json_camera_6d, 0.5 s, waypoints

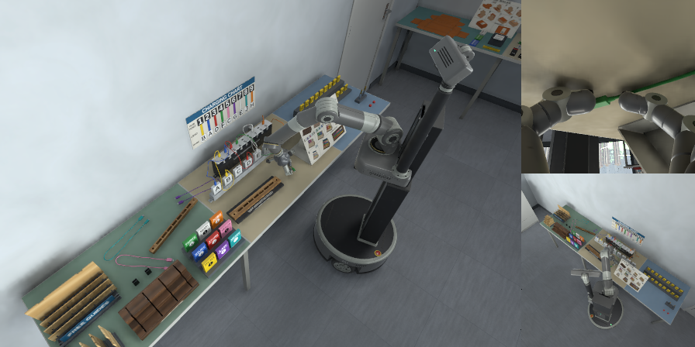R 191 -35 1907, 47 50 73, 0 -82 57, 23, tips 0 -25 156, 30 123 158, 0 21 160, -30 121 160. Base. Camera 1442, 0 -65 -76
{"arm": {"position": [0.191, -0.035, 1.907], "rotation": [-0.882, 0.272, 0.386, -0.004, -0.821, 0.570], "gripper": 0.023, "thumb": [0.000, -0.025, 0.156], "index": [0.030, 0.123, 0.158], "middle": [0.000, 0.021, 0.160], "ring": [-0.030, 0.121, 0.160]}, "base": [0.000, 0.000, 0.000]}

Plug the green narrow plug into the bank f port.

{"arm": {"position": [0.195, -0.035, 1.907], "rotation": [-0.881, 0.273, 0.387, -0.005, -0.823, 0.568], "gripper": 0.025, "thumb": [0.000, -0.027, 0.161], "index": [0.030, 0.125, 0.157], "middle": [0.000, 0.021, 0.160], "ring": [-0.030, 0.124, 0.157]}, "base": [0.000, 0.000, 0.000]}
